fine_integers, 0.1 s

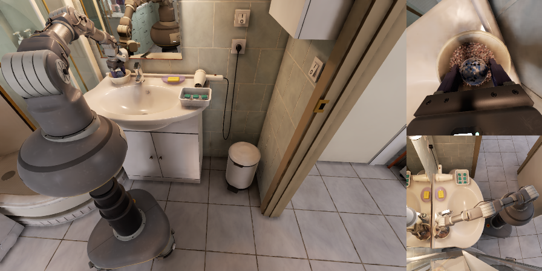R 395 602 43, 6 20 -98, 91 40 14, 67. Camera 58 -645 583, 47 55 -69, 76 -66 0
39547,60230,4283,-16566,-25816,-3074,6697

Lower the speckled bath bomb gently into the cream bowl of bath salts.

39581,60227,4296,-16569,-25820,-3086,6699
